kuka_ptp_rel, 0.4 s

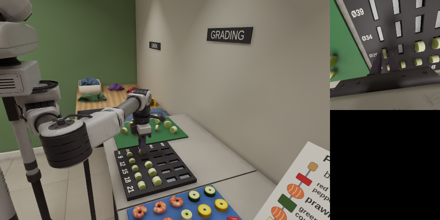R joints 78 97 -84 131 -81 89 54, 590 -69 43, 0 1 -100, 1 -100 -1, 19. Torso joints 635. Base. Camera 408 -770 492, 35 87 -36, 93 -36 3

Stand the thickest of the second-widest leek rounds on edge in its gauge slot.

PTP_REL {A1 -9.01, A2 4.32, A3 1.88, A4 -8.55, A5 4.34, A6 0.51, A7 14.74}
GRIP(37.1)
